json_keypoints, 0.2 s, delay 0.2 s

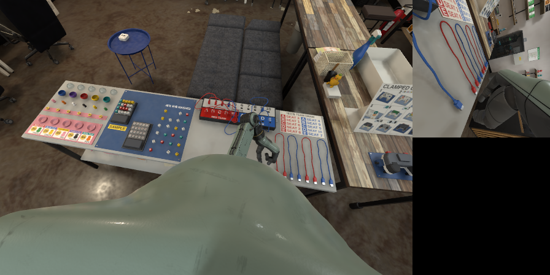R 456 -224 76, -56 -7 -82, 7 -100 4, 12, tips 19 35 149, 21 78 150, 8 53 89, -13 48 80. Base. Camera 94 14 921, 45 11 -88, 23 -97 0
{"arm": {"points": [523.3, -215.3, 174.8, 454.4, -208.1, 75.5, 456.7, -239.8, 76.7], "thumb": [19.1, 34.6, 148.6], "index": [20.9, 77.9, 150.4], "middle": [7.9, 52.9, 89.1], "ring": [-13.3, 48.3, 79.7]}, "base": [0.0, 0.0, 0.000]}

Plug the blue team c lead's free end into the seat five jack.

{"arm": {"points": [553.9, -203.1, 123.3, 467.7, -205.1, 38.3, 472.6, -236.3, 40.0], "thumb": [19.2, 34.7, 148.6], "index": [20.9, 77.6, 150.4], "middle": [7.8, 52.9, 89.3], "ring": [-13.5, 47.8, 79.5]}}
